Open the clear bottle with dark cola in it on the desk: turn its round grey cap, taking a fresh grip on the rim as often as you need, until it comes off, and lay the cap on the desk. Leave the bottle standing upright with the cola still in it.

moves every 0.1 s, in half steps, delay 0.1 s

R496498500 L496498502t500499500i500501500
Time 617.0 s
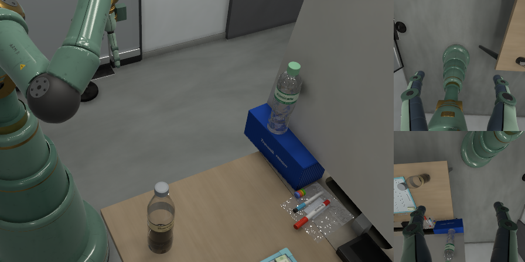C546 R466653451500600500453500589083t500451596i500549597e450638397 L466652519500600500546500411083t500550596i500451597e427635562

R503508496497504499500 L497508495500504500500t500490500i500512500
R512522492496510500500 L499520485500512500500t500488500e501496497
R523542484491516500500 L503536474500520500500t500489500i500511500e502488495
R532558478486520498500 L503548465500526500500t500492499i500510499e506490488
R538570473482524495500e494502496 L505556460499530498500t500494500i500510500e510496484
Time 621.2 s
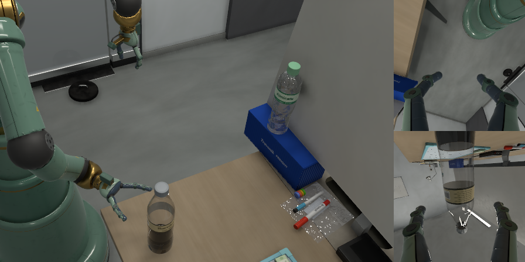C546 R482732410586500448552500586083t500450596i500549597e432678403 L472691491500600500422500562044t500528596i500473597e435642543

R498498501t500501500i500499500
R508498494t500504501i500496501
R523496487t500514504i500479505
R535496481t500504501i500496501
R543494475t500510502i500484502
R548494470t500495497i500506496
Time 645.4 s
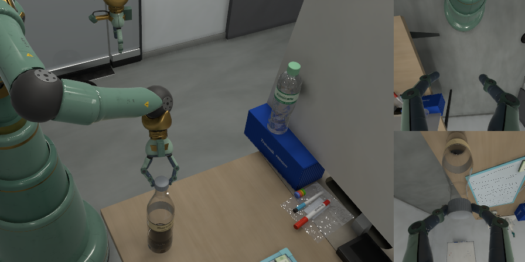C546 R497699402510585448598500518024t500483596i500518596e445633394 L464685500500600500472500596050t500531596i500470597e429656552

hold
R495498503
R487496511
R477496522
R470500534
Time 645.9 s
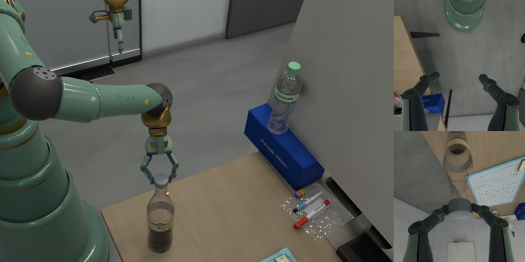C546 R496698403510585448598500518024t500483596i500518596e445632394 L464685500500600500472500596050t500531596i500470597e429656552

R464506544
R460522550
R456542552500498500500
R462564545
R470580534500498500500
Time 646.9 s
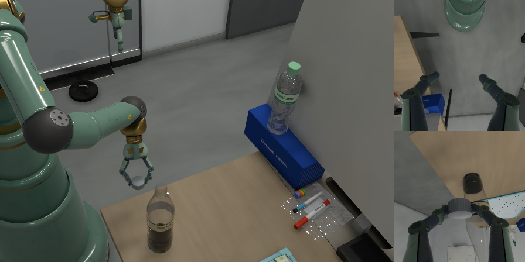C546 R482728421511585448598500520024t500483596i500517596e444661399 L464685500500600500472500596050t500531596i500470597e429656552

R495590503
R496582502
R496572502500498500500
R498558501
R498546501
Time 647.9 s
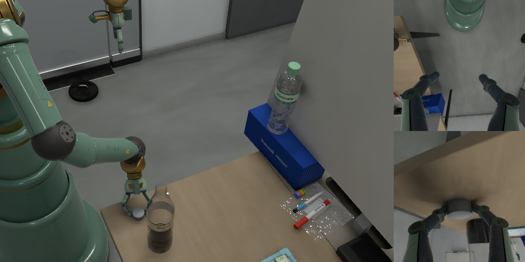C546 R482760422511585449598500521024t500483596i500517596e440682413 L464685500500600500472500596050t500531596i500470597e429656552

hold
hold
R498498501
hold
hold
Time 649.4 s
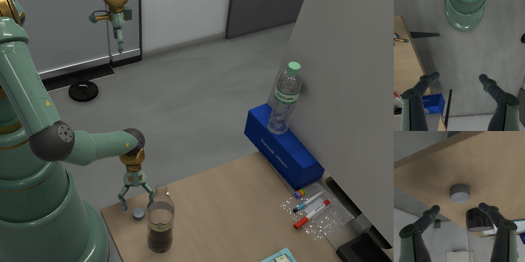C546 R481752423511585449598500522050t500469596i500530597e441677408 L464685500500600500472500596050t500531596i500470597e429656552

R477432526
R480448523
R487468515
R493486508
hold
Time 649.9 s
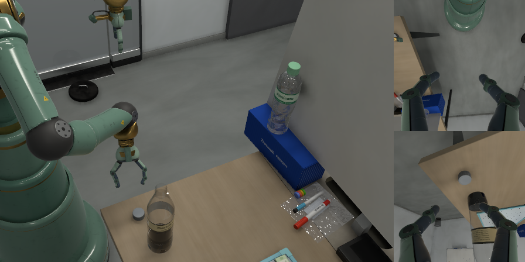C546 R477737428511585449598500522050t500469596i500530597e443670403 L464685500500600500472500596050t500531596i500470597e429656552

hold
hold
hold
hold
hold
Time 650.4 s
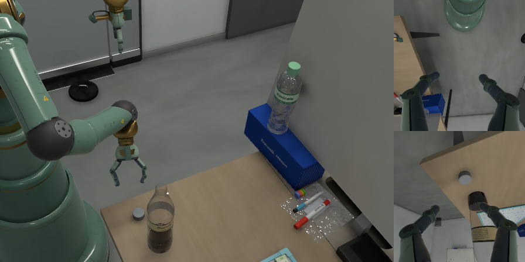C546 R477736429511585449598500521050t500469596i500530597e443670403 L464685500500600500472500596050t500531596i500470597e429656552

hold
hold
hold
hold
hold
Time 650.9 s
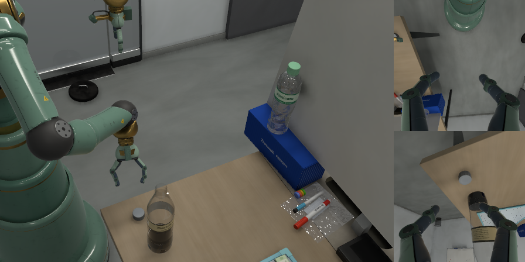C546 R477736429511585449598500521050t500469596i500530597e443670403 L464685500500600500472500596050t500531596i500470597e429656552

hold
hold
hold
hold
hold
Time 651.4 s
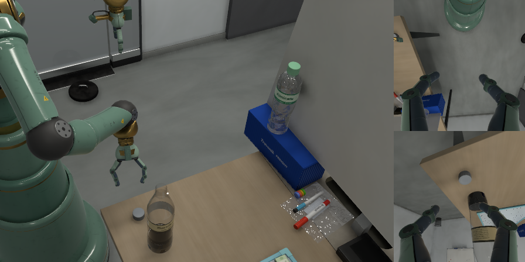C546 R477736429511585449598500521050t500469596i500530597e443670403 L464685500500600500472500596050t500531596i500470597e429656552

done
